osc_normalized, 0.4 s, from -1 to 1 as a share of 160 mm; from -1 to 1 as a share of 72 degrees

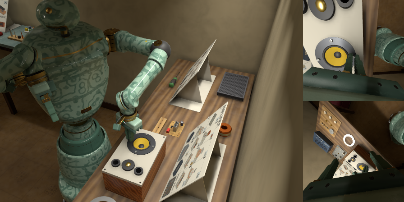R 399 -225 368, 42 2 -91, -89 19 -41, 96. L 488 31 147, 0 0 -100, -99 -13 0, 8. Base. Camera 1134 -411 963, -59 52 -62, 66 75 0

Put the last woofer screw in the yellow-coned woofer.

[0.000, 0.000, 0.000, 0.000, 0.000, 0.000, -0.75, -0.002, -0.001, -0.001, -0.001, -0.006, -0.693, 1.00, 0.000, 0.000, 0.000]
